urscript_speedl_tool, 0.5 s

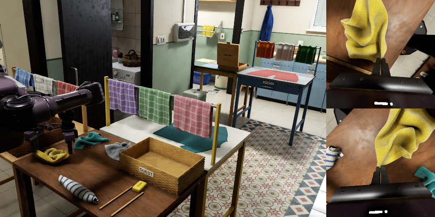R -472 759 1378, 0 100 0, -40 0 92, 3. L -656 757 1379, 0 100 0, -28 0 -96, 4. Base. Camera 839, 1 34 94, 100 -3 0

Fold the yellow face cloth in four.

speedl(in_tool([0.001, -0.039, -0.048, 0.00, 0.01, 0.63]), a=5) # right
rq_move(255) # right
speedl(in_tool([0.004, -0.036, -0.049, -0.01, 0.00, 0.22]), a=5) # left
rq_move(250) # left
set_base([0.000, 0.000, 0.000])
